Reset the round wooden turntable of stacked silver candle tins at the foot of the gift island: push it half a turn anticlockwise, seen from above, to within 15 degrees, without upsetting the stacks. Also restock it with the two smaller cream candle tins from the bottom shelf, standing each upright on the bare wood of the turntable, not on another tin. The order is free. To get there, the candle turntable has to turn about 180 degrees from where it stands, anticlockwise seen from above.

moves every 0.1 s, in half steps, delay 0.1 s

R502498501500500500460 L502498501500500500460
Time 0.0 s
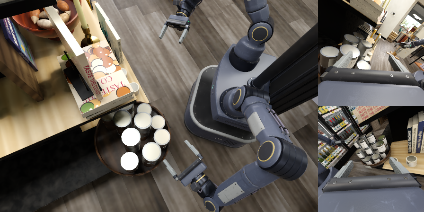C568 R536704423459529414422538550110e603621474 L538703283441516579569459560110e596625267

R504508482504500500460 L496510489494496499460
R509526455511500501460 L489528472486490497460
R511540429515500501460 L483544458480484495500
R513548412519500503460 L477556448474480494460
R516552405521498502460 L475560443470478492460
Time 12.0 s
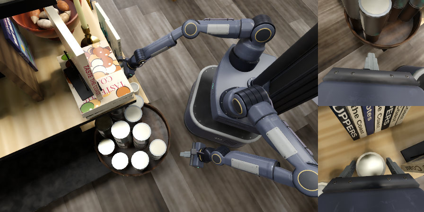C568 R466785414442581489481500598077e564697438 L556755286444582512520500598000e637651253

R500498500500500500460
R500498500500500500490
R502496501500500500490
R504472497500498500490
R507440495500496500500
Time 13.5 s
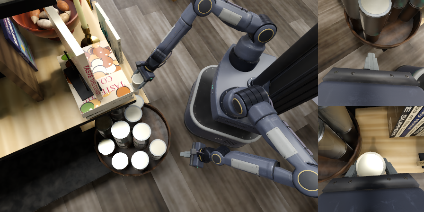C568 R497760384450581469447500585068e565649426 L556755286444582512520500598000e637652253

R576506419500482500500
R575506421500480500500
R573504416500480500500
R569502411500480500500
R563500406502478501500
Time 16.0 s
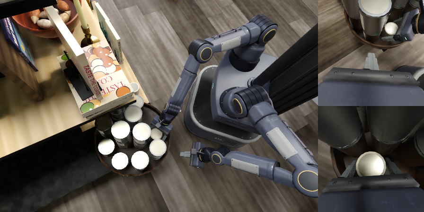C568 R523782313467581452418500557084e568681392 L556755286444582512520500598000e637652253

R513446515500504500500
R524436528500506500500
R536440545502510501500e572372415
R535440560503514499500e597382403
R514438579502520501500e583408436
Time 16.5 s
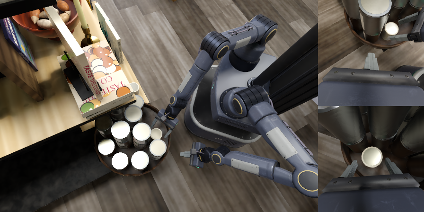C568 R529766322464582455422500563084e582652377 L556756286444582512520500598000e637652253

R498452593501522498500
R475466599501522498500
R457482599501520498500
R446492598502518501500
R444498595502518501500
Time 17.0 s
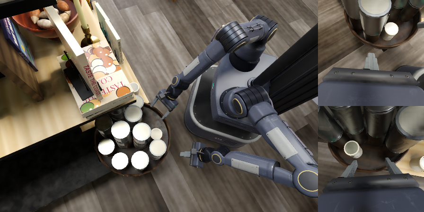C568 R522758349456582463436500577084e583641382 L556755286444582512520500598000e637652253

R444504595501518498500
R444508595501518498500
R445514596500518500500
R446520598500518500500
R449522598501518498500
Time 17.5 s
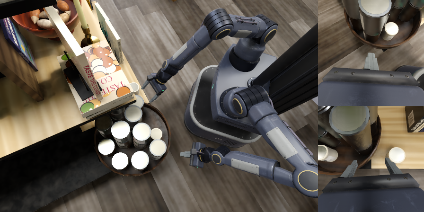C568 R506762376451583472450500587084e572645399 L556755286444582512520500598000e637652253

R454522589501516498500
R459520578502514501500e473526572
R470516559502510501500e481522555
R487504527500506500500e492510525
hold
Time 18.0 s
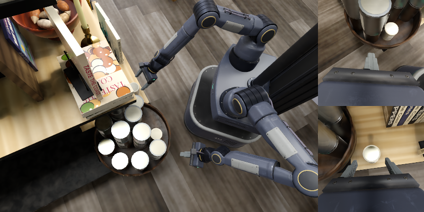C568 R497767393449583478460500592084e566650416 L556755286444582512520500598000e637651253

R500498500
hold
R501502498500496500516
R497508496501488498500
R493510496500482500500
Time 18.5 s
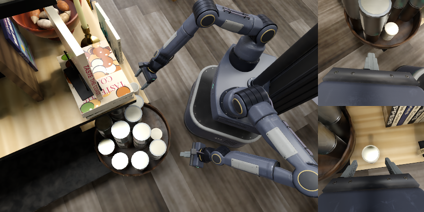C568 R497768393451584476456500590084e564653425 L556756286444582512520500598000e637652253

R482510500499478502500
R479522494500474500500
R472538493500480500500
R471556481498488499500
R473556478
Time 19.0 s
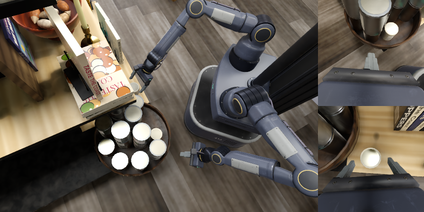C568 R491777390456584468441500581100e563679449 L556755286444582512520500598000e637651253

R479546483
R484530487
R488518492
R494510495
R499502497
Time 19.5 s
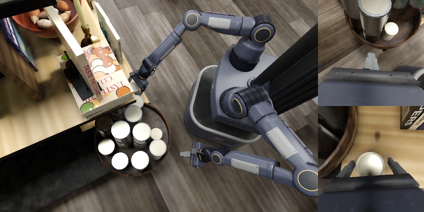C568 R487785387456584468441501581100e564691444 L556755286444582512520500598000e637652253

hold
R500498500
R500498500500498500460
R500498500500498500460
R502498501500500500460
